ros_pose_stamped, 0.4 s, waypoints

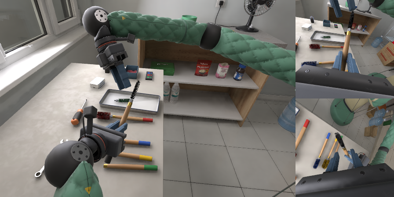R 837 -127 292, -48 33 -81, -62 52 58, 36. L 822 -35 198, -16 -92 -37, -99 17 1, 17. Camera 680 309 577, 14 -79 -59, -98 -20 4
right_pose: {position: {x: 0.8372, y: -0.1274, z: 0.2921}, orientation: {x: 0.411, y: -0.858, z: -0.266, w: 0.154}}
right_gripper: {position: 0.0359}
left_pose: {position: {x: 0.8220, y: -0.0346, z: 0.1983}, orientation: {x: 0.536, y: -0.630, z: 0.360, w: 0.432}}
left_gripper: {position: 0.0166}

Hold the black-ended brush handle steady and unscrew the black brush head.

right_pose: {position: {x: 0.8225, y: -0.1110, z: 0.2554}, orientation: {x: 0.336, y: -0.860, z: -0.325, w: 0.206}}
left_pose: {position: {x: 0.8208, y: -0.0326, z: 0.2000}, orientation: {x: 0.533, y: -0.632, z: 0.358, w: 0.433}}
left_gripper: {position: 0.0002}
